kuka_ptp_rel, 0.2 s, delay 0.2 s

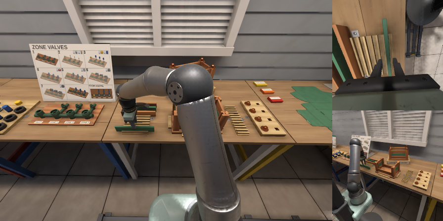R joints -23 32 22 95 -14 56 -40, 459 336 892, 0 -1 -100, -100 1 0, 30. Torso joints 432. Base. Camera 14 151 1446, 71 1 -71, 1 -100 0

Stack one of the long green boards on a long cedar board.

PTP_REL {A1 0.03, A2 0.28, A3 -0.10, A4 0.21, A5 -0.15, A6 -0.49, A7 0.02}
